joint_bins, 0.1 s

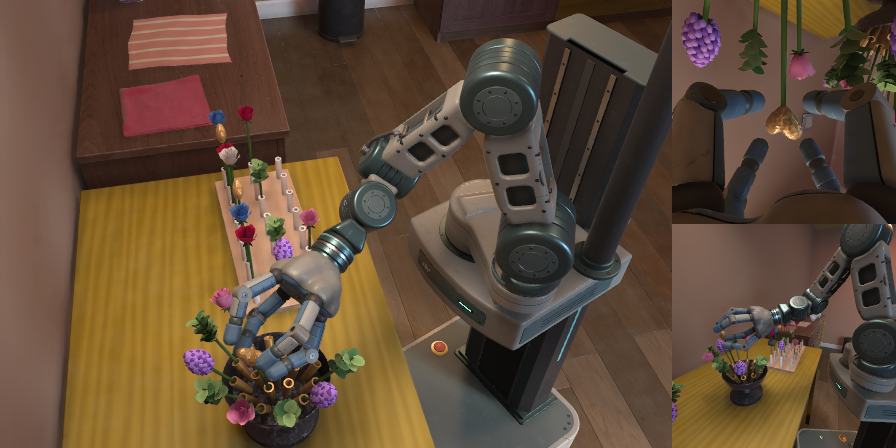R joints -67 117 13 137 -63 -9 -106, 572 83 1076, 91 29 -31, -6 80 60, 59, tips 0 -39 157, 39 0 157, 0 39 157, -39 0 157. Torso joints 595. Base. Camera 771 571 1847, -39 -58 -71, -83 56 0

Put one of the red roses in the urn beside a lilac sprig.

128 129 128 129 127 129 127 98 128 128 128 128 128 128 128 128 128 128 128 128 128 128 128 128
